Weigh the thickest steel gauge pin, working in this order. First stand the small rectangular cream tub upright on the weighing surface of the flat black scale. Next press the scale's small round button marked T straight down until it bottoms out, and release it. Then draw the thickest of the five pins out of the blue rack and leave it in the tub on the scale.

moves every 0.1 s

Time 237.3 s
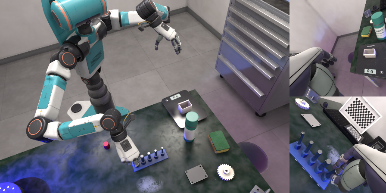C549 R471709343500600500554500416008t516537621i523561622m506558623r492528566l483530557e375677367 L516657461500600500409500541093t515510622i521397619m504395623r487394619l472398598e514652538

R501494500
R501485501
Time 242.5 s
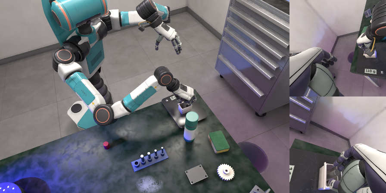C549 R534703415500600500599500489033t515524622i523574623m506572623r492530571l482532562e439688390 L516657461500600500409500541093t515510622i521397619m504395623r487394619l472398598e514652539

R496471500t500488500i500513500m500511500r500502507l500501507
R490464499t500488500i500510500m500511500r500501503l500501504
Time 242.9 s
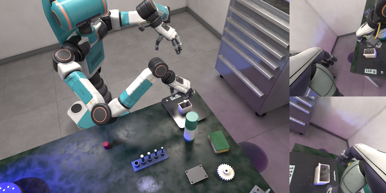C549 R527689414501600500599499489063t515509622i524589623m506586623r491531576l482532567e439682386 L516657461500600500409500541093t515510622i521397619m504395623r487394619l472398598e514653539

R457484494t500489500i500511498m500511500
R463490495t500489500i500511497m500511500r500500502l500500502
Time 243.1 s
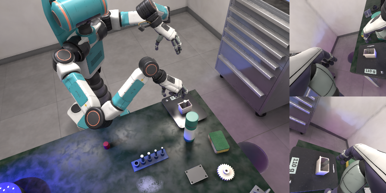C549 R518686412501600500599499489077t515502622i524596621m506593623r492531577l482532568e433682382 L516657461500600500409500541093t515510622i521397619m504395623r487394619l472398598e514653539

R476495497t500489500i500509497m500511500l500500503
R490499499t500489500m500510500l500500502
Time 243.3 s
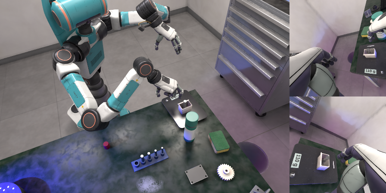C549 R513685411501600500599499489090t515495622i524602619m506600623r491531578l482532570e429683379 L516657461500600500409500541093t515510622i521397619m504395623r487394619l472398598e514653539

R498500500t500493500
hold
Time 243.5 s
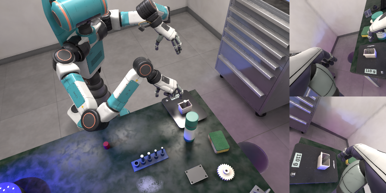C549 R513685411500600500599500489093t515490622i524603619m506604623r491531578l482532570e429683379 L516657461500600500409500541093t515510622i521397619m504395623r487394619l472398598e514653539

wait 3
R499500500
hold
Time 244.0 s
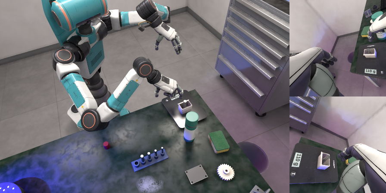C549 R513685411500600500599500489093t515490622i524603619m506605623r491531578l482532570e429683379 L516657461500600500409500541093t515510622i521397619m504395623r487394619l472398598e514653539

hold
hold
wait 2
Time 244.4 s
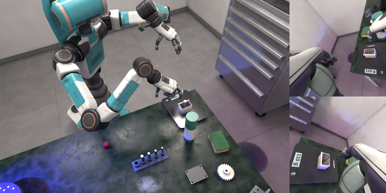C549 R513685411500600500599500489093t515490622i524603619m506605623r491531578l482532570e429683379 L516657461500600500409500541093t515510622i521397619m504395623r487394619l472398598e514653539

hold
hold
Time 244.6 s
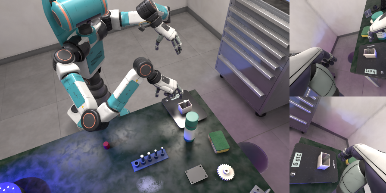C549 R513686411500600500599500489093t515490622i524603619m506605623r491531578l482532570e429683379 L516657461500600500409500541093t515510622i521397619m504395623r487394619l472398598e514653539

R500499500
hold
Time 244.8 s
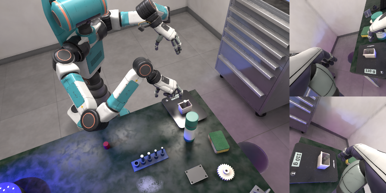C549 R513685411500600500599500489093t515490622i524603619m506605623r491531578l482532570e429683379 L515657461500600500409500541093t515510622i521397619m504395623r487394619l472398598e514653538

R500500500
R501500501
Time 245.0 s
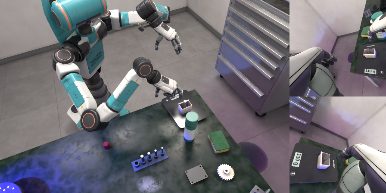C549 R513686411500600500599500489093t515490622i524603619m506605623r491531578l482532570e429683379 L516657461500600500409500541093t515510622i521397619m504395623r487394619l472398598e514653538

hold
hold
